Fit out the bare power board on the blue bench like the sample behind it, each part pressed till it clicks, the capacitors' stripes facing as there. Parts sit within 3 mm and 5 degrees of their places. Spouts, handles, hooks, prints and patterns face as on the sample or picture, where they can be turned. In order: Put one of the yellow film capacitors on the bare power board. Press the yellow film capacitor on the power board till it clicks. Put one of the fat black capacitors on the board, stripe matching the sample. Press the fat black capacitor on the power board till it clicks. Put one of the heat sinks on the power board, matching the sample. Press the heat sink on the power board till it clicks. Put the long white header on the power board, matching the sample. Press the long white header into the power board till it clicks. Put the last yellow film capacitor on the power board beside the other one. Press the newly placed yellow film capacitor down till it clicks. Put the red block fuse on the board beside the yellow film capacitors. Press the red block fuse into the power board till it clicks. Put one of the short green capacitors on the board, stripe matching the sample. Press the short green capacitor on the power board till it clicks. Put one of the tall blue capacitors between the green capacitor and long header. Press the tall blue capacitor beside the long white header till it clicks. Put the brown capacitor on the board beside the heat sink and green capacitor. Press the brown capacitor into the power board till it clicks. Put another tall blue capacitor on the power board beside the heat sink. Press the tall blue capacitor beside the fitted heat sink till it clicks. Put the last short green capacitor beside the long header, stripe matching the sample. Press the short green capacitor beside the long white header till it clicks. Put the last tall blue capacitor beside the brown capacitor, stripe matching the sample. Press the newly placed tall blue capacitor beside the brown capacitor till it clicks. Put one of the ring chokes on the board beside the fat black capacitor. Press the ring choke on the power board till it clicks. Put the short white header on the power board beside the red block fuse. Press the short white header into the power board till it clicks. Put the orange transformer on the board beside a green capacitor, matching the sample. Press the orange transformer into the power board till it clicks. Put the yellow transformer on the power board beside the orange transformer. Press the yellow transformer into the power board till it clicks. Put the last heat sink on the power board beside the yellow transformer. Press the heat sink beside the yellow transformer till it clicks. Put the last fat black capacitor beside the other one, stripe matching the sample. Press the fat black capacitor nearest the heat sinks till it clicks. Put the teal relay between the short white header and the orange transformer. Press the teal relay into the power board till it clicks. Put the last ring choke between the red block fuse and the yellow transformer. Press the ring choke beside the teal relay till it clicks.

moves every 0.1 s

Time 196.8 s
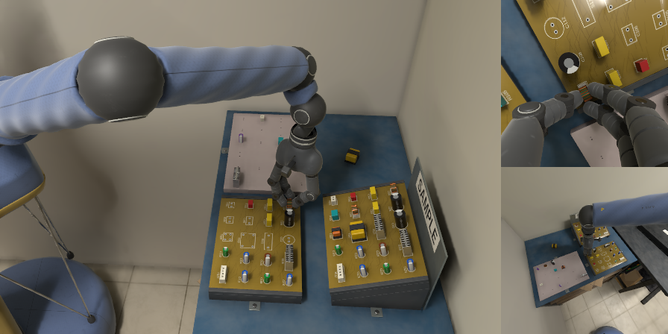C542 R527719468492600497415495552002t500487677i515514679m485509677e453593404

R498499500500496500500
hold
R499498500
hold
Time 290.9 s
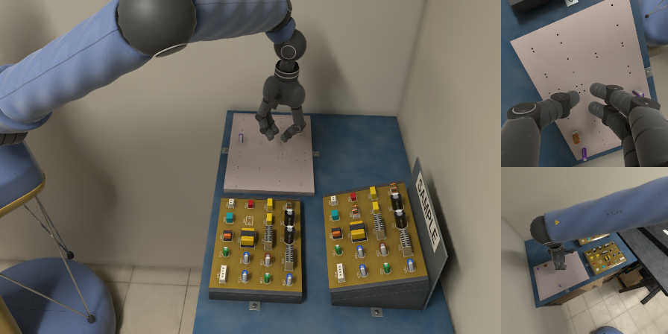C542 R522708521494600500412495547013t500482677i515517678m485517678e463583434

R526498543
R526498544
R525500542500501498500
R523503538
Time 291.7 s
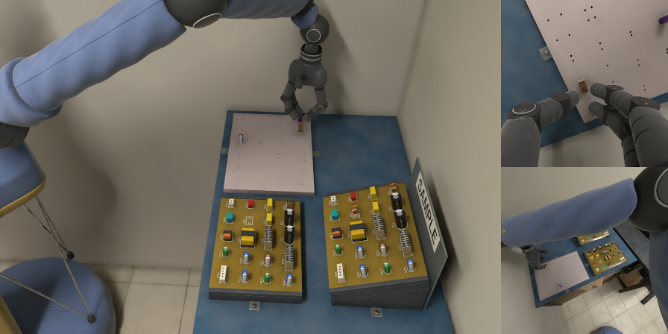C542 R540714549495600500412496548013t500482677i515517678m485517678e474588468

R501505503
R499501501
R498499500500500499500
hold
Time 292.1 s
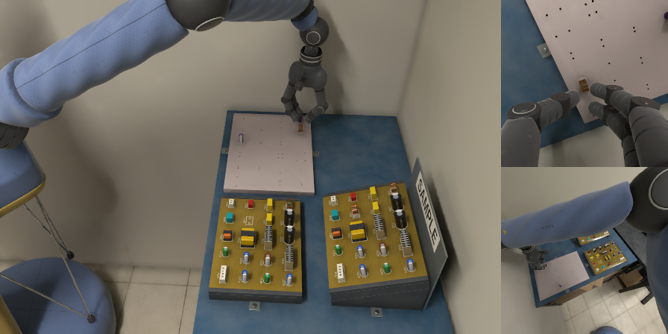C542 R540716549496600500412497548013t500482677i515517678m485517678e476590468

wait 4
R498497499
hold
hold
R499499500
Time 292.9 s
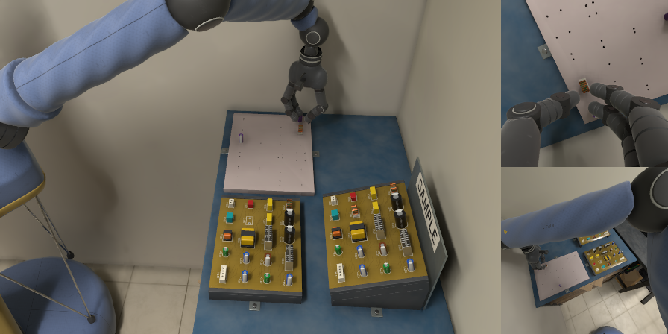C542 R540715549496600500412497548013t500482677i515517678m485517678e476590468

R499502500
R499506500
R498511500
R498514500
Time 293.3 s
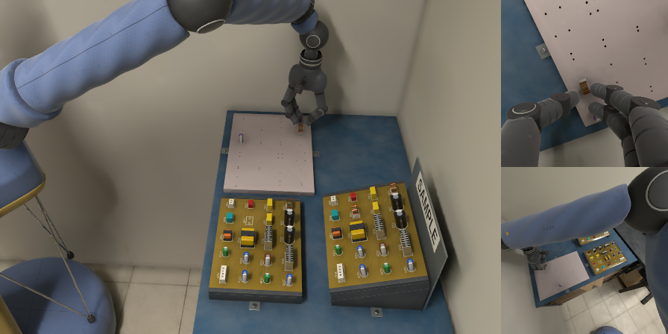C542 R540719549496600500412497548013t500482677i515517678m485517678e477591468

R499513500
R499508500
R498502500
R498499500
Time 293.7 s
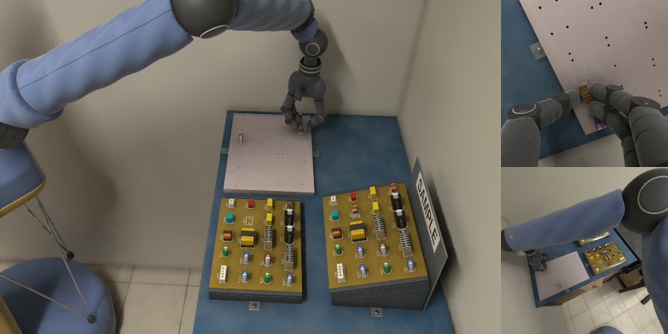C542 R540723549496600500412497548013t500482677i515517678m485517678e478593468

hold
hold
Rt500505500i500495500m500495500
hold
Rt500505500i500495500m500495500
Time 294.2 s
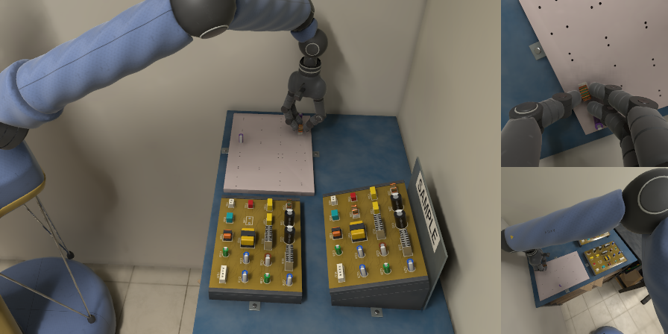C542 R540723549496600500412497548007t500485677i515514678m485514678e478593468

Rt500501500i500499500m500495500
Rm500495500
Rt500502499i500498499m500499499
Rt500504499i500496499m500500499
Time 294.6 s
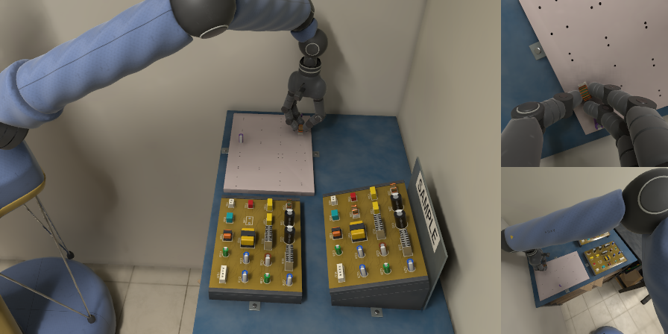C542 R540723549496600500412497548003t500486677i515514679m485509678e478593468

hold
hold
hold
hold
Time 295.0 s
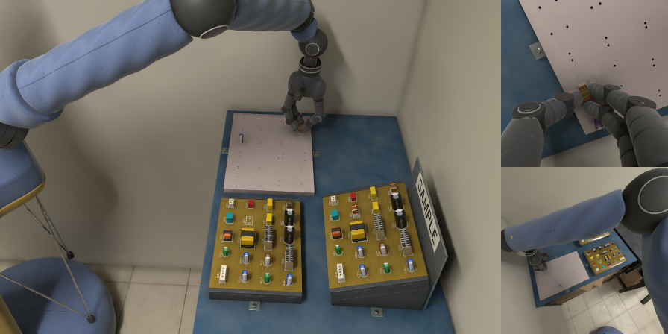C542 R540723549496600500412497548003t500487677i515514679m485510677e478593468

hold
R498496500
R498493500
R499488500
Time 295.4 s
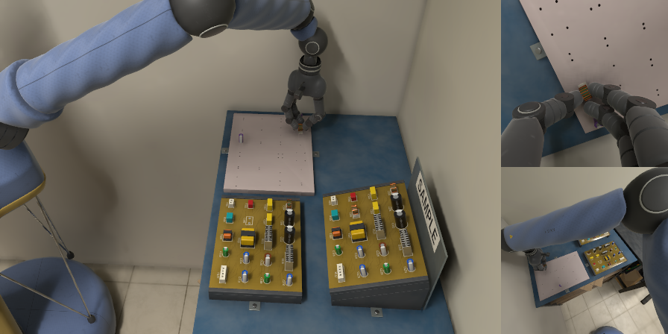C542 R540722549496600500412497548003t500487677i515514679m485510677e477593468

R499484500
R499486500
R499492500
hold
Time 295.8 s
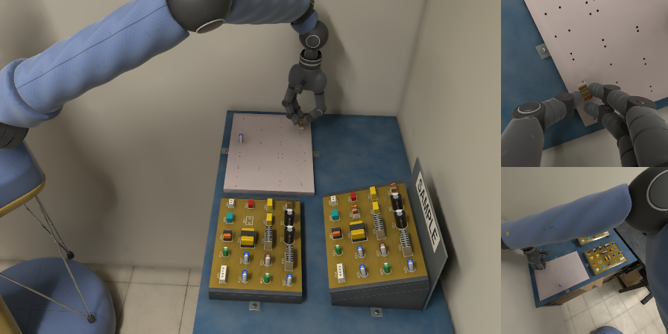C542 R540718549496600500412497548003t500487677i515514679m485510677e476591468

hold
R498499500
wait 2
R498498500
hold
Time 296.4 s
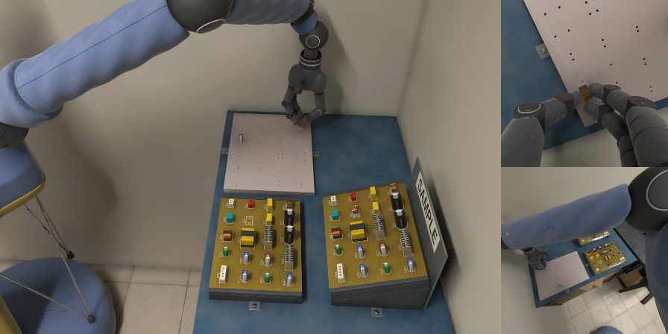C542 R540718549496600500412497548003t500487677i515514679m485510677e476591468

hold
R498492500
R498485499
R495479492500501500500
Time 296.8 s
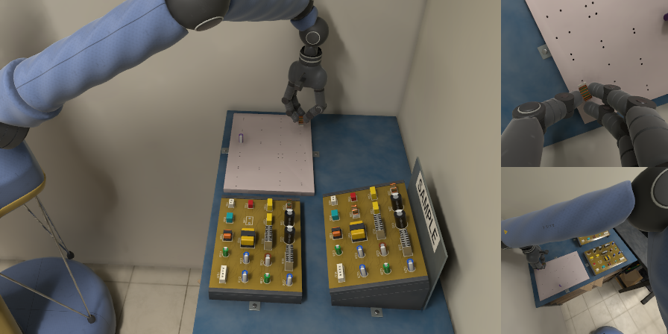C542 R540715549496600500412497548003t500487677i515514679m485510677e475589467

R492476483
R487478470
R482483460499501500500
R479490454499501501500
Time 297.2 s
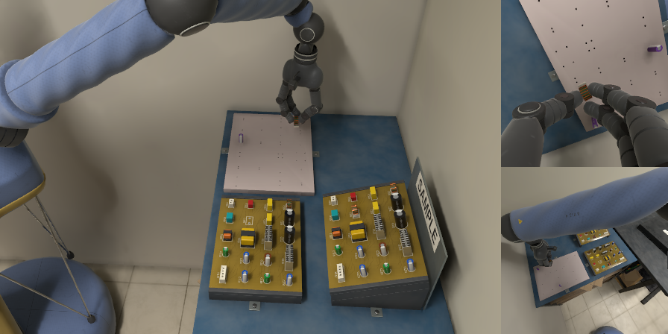C542 R534706534496600500413497550003t500487677i515514679m485510677e470585454

R478495452499501501500e492506454
R478498451
R478498451499501501500
R478498451498501501500
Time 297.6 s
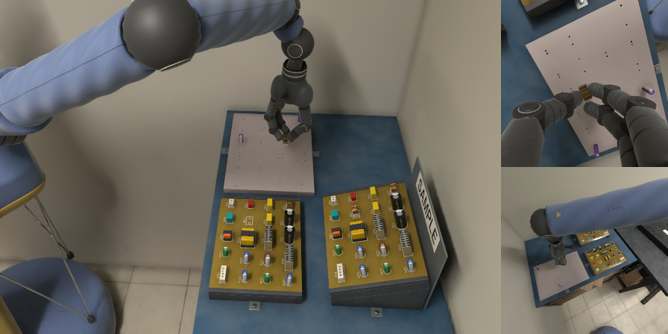C542 R526706516496600500414496551003t500487677i515514679m485510677e465588431

R478498452498501501500
R479498454498501501500
R481499456
R482499458498501501500e481501470
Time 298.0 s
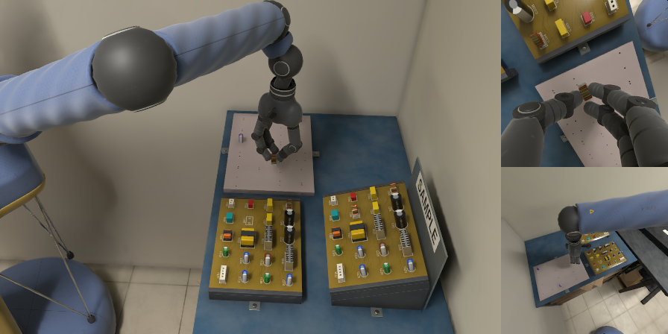C542 R517706493495600499415496552003t500487677i515514679m485510677e458592410

R481498459e474483481
R480497458498501501500e466468489
R480498455e463468489
R479500452499501501500e467483481
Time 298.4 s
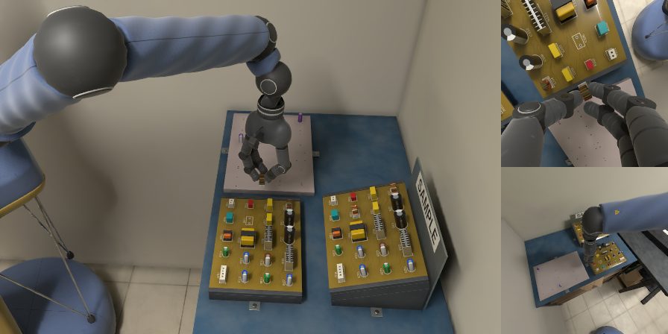C542 R509706476494600498415496553003t500487677i515514679m485510677e442582402

R480504454e474497474
R483510459499501500500
R488516472499501500500
R492519484
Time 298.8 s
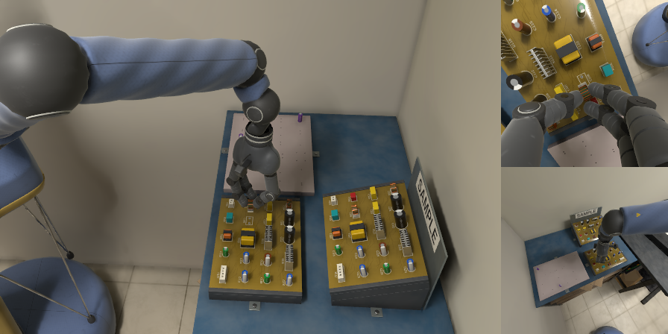C542 R503711459494600498416496554003t500487677i515514679m485510677e432582392

R496517494
R498513498
R498506500
R498501500
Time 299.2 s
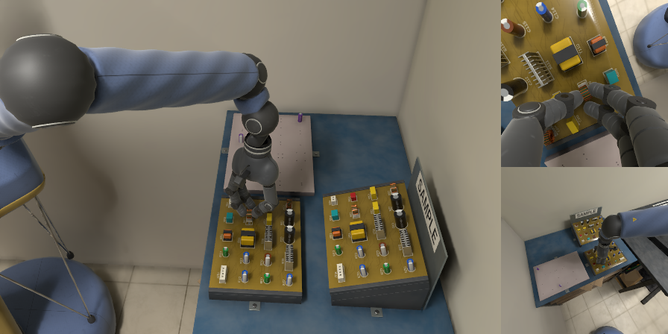C542 R502717457493600497416496554003t500487677i515514679m485510677e434585390

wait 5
R499498500
hold
hold
R499499500502500501500
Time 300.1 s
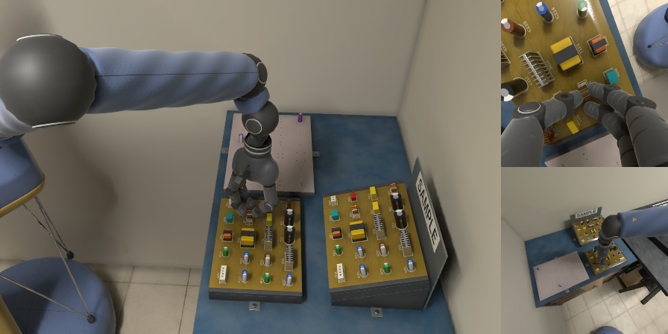C542 R502717457493600497416496554003t500487677i515514679m485510677e434585390

R499500500503500501500
R499502499
R499503500501500500500
R499502501501497500500
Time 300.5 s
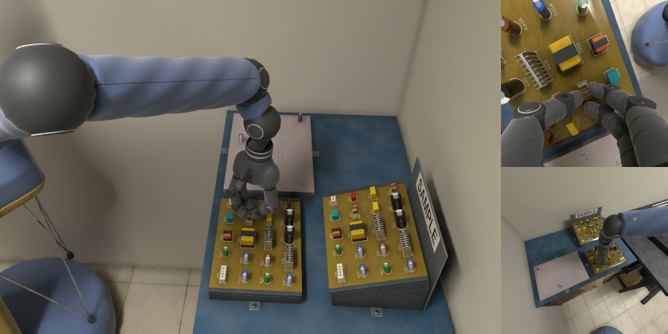C542 R502719457492600500416493554003t500487677i515514679m485510677e434587389

R499500501500494500500
hold
hold
Rt500501499
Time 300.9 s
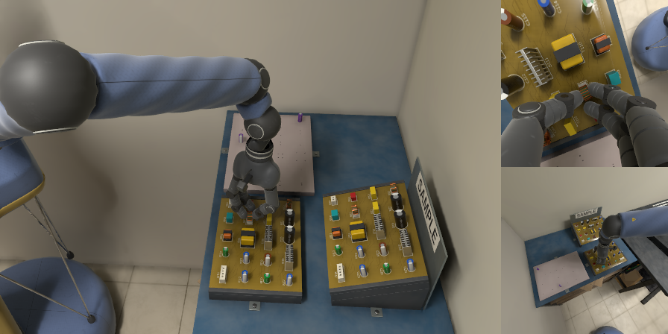C542 R502719457492600500413493550003t500487677i515514679m485510677e435586389

Rt500501500i500499500
Rt500499500i500501500m500501500
Rt500498500i500502500m500503500
Rt500496500i500504500m500504500
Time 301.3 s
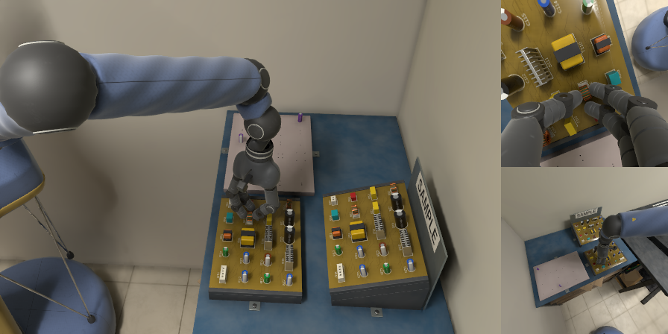C542 R502719457492600500414493550006t500485677i515516679m485511677e434586389

Rt500495500i500504500m500505500
hold
Ri500501499m500503500
R498497500i500499499
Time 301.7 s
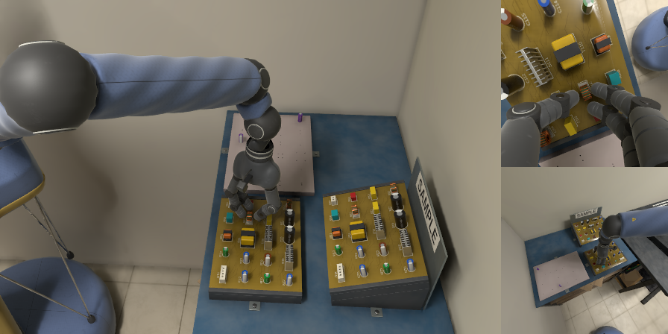C542 R502719457492600500413493550014t500481677i515519679m485516677e434586389

R498493500t500500499
R498488500m500501501
R498484500501500500500i500499500
R497484500502500500500
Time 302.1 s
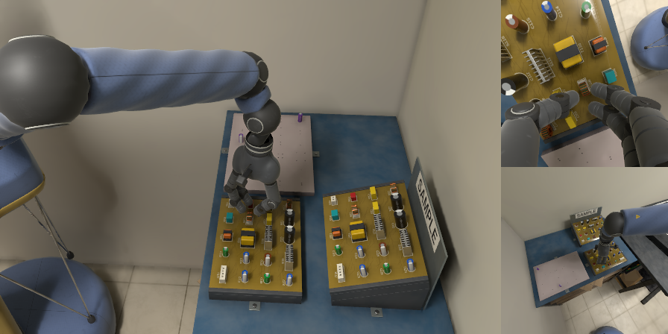C542 R502714457492600501414493550014t500481676i515518678m485517678e432584389

R497490500502500500500
hold
R499498500
hold
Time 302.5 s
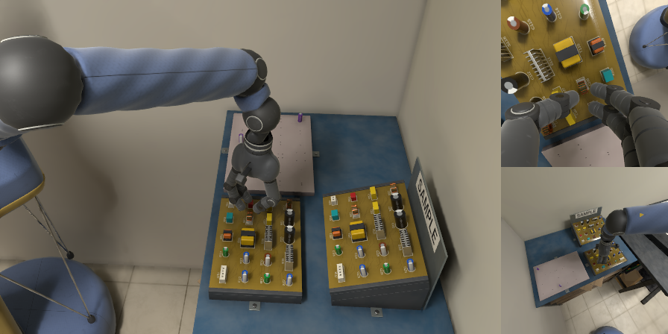C542 R502713457492600502414492550014t500481676i515517678m485517678e431584388

R497498500
R491498501501500500500
R485499502502501500500
R487500502
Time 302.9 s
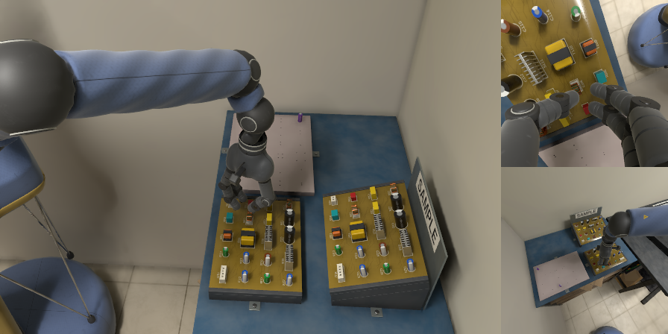C542 R498713458492600504414491550014t500481676i515517678m485517678e428584386

R491501501
R496502501
R499503500
R502504498
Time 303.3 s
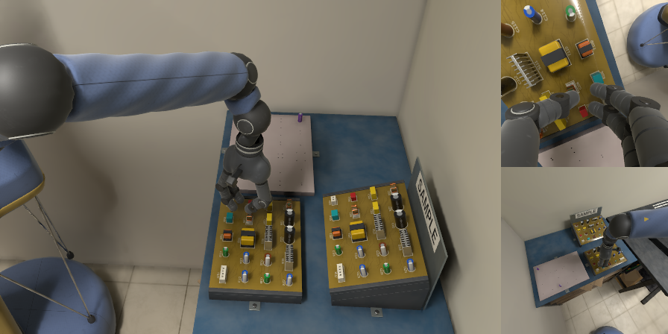C542 R497714458492600504414491550013t500482676i515517678m485517678e428585385

R503505496t500500501
R504509496
R505513495t500496503
R504516496t500492504
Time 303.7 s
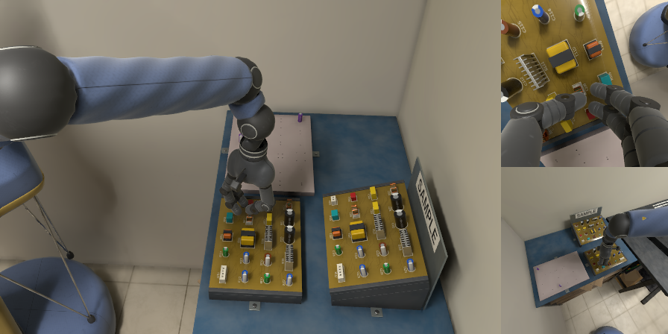C542 R499716457493600504414492550003t500491672i515517678m485517678e430586385

R502517497t500486507
R498516499t500481509
R494513502t500477511
R489505505t500473512
